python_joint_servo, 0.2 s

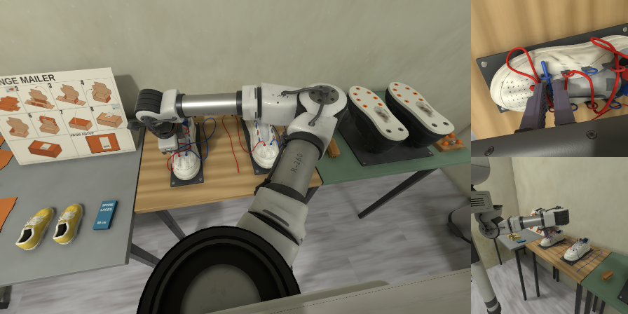R joints 44 96 -93 123 -102 82 -13, 692 115 106, 27 -1 -96, 96 4 27, 11. Torso joints 616. Base. Head -9 54. Camera 243 -12 619, 59 -10 -80, -16 -99 0
arm.servo_j([0.775, 1.673, -1.615, 2.139, -1.784, 1.437, -0.223])
arm.gripper.move(0.011)
torso.move(0.616)
base.move(0.000, 0.000, 0.000)
head.move(-0.164, 0.935)

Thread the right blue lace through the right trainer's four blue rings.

arm.servo_j([0.776, 1.689, -1.634, 2.215, -1.900, 1.424, -0.129])
arm.gripper.move(0.012)
